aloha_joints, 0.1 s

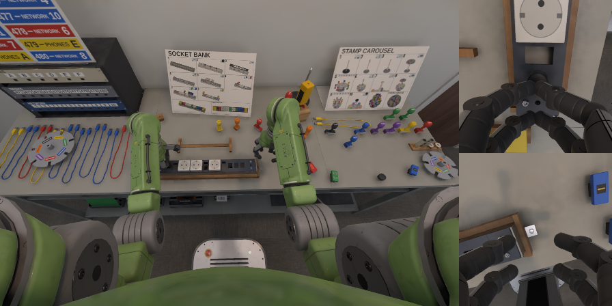R joints -5 -24 75 56 129 135 -119, 466 -162 126, 0 0 -100, -28 -96 0, 39, tips 18 -28 146, 18 27 147, -18 27 147, -18 -28 147. L joints 8 -23 68 56 38 -124 34, 462 272 78, 1 8 -100, -100 1 -1, 0, tips 19 5 146, 18 -7 146, -18 -6 147, -18 6 147. Torso joints 749. Base. Camera 95 -3 798, 49 -1 -87, -2 -100 0
[0.142, -0.405, 1.192, 0.971, 0.671, -2.162, 0.592, 0.00, 0.019, 0.005, 0.146, 0.018, -0.007, 0.146, -0.018, -0.006, 0.147, -0.018, 0.006, 0.147, -0.093, -0.424, 1.317, 0.969, 2.260, 2.362, -2.076, 0.31, 0.018, -0.028, 0.146, 0.018, 0.027, 0.147, -0.018, 0.027, 0.147, -0.018, -0.028, 0.147, 0.749, 0.000, 0.000, 0.000]

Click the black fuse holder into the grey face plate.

[0.138, -0.391, 1.151, 0.964, 0.636, -2.120, 0.575, 0.00, 0.019, -0.029, 0.119, 0.018, 0.040, 0.102, -0.018, 0.043, 0.100, -0.018, -0.043, 0.100, -0.095, -0.416, 1.316, 0.961, 2.258, 2.365, -2.076, 0.31, 0.018, -0.027, 0.146, 0.018, 0.027, 0.147, -0.018, 0.027, 0.147, -0.018, -0.028, 0.147, 0.748, 0.000, 0.000, 0.000]
